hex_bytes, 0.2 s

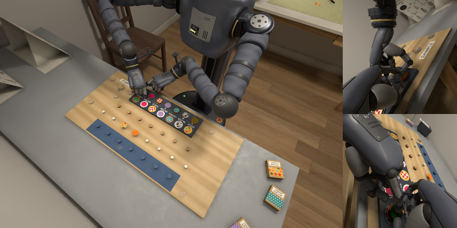R -146 735 610, 0 100 0, 36 0 -93, 18, tips 17 23 107, 18 69 107, 6 43 71, -10 40 63, -21 39 57. L -78 738 625, -32 94 -12, 88 34 32, 0, tips 33 -78 94, 29 -110 122, 5 -40 64, -10 -37 59, -22 -38 54. Base. Camera 1582, 0 84 54, 100 -1 0

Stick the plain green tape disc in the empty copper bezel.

7FE80B7F6800800800C0F7F87F17ED80080080080080081B7FC7FE8167FF8008147FA810840800800800FFF800800800800800800800800800800800800800800800800800800
